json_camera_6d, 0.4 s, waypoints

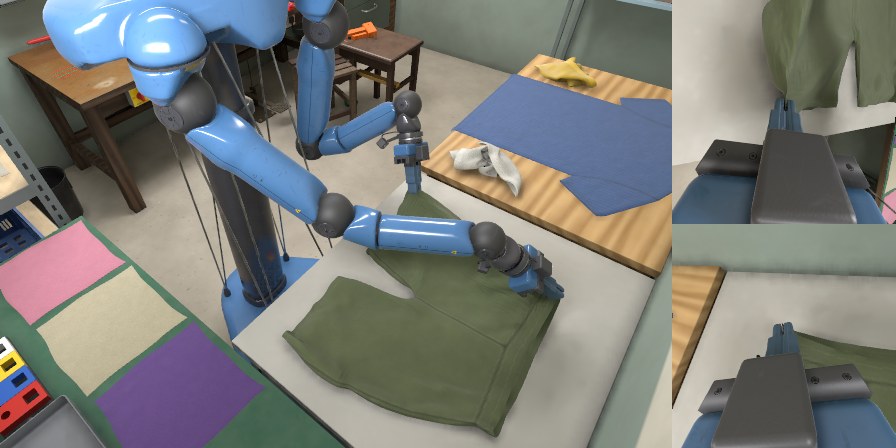R 476 148 949, 79 52 34, -28 79 -55, 3. L 215 -97 1195, 12 98 18, -72 21 -66, 4. Base. Camera 1047, -3 -69 -72
{"right": {"position": [0.476, 0.148, 0.949], "rotation": [0.555, -0.340, -0.759, -0.275, 0.786, -0.553], "gripper": 0.003}, "left": {"position": [0.215, -0.097, 1.195], "rotation": [0.683, 0.053, -0.728, -0.721, 0.208, -0.661], "gripper": 0.004}, "base": [0.000, 0.000, 0.000]}

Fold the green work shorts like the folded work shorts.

{"right": {"position": [0.457, 0.146, 0.912], "rotation": [0.556, -0.307, -0.773, -0.288, 0.801, -0.525], "gripper": 0.000}, "left": {"position": [0.204, -0.112, 1.158], "rotation": [0.630, -0.026, -0.776, -0.776, -0.026, -0.630], "gripper": 0.000}, "base": [0.000, 0.000, 0.000]}
